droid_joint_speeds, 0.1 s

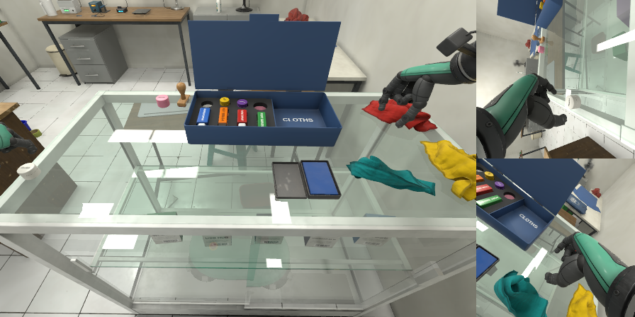R joints 111 78 -105 100 -88 56 -162, 515 -354 133, -2 14 -99, 99 13 0, 33, tips 15 14 125, 15 80 125, 7 43 74, -10 40 66, -21 39 59. L joints 115 106 -115 106 94 -44 -58, 439 511 66, 37 35 -86, -70 71 -1, 34, tips 15 -13 125, 15 -81 125, 6 -44 74, -10 -41 66, -21 -39 60. Torso joints 361. Base. Head 0 44. Camera 94 0 414, 70 0 -71, 0 -100 0

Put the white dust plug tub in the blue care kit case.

[0.00, 0.00, 0.00, 0.01, 0.00, 0.00, 0.01, 0.66, 0.000, 0.000, 0.000, 0.000, 0.000, 0.000, 0.000, 0.000, 0.000, 0.000, 0.000, 0.000, 0.000, 0.000, 0.000, -0.07, -0.03, -0.11, -0.02, 0.00, 0.18, -0.03, 0.64, 0.000, 0.000, 0.000, 0.000, 0.000, 0.000, 0.000, 0.000, 0.000, 0.000, 0.000, 0.000, 0.000, 0.000, 0.000, 0.000, 0.000, 0.000, 0.00, 0.00, 0.00]
